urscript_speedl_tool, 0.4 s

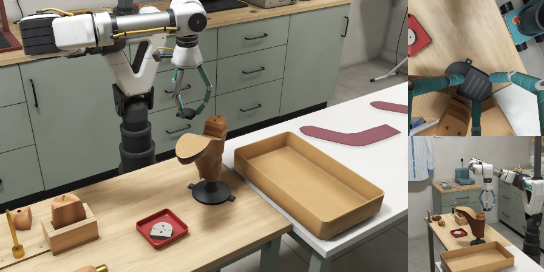R -40 608 1161, 0 100 0, 44 0 90, 42, tips 0 -26 199, 24 15 199, -24 14 199. Camera 862, 1 51 86, 100 -1 0

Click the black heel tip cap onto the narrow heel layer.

speedl(in_tool([-0.162, 0.006, -0.036, 0.00, 0.00, 0.00]), a=5)
rq_move(215)
set_thumb([0.000, 0.000, 0.000])
set_index([0.000, 0.000, 0.000])
set_middle([0.000, 0.000, 0.000])
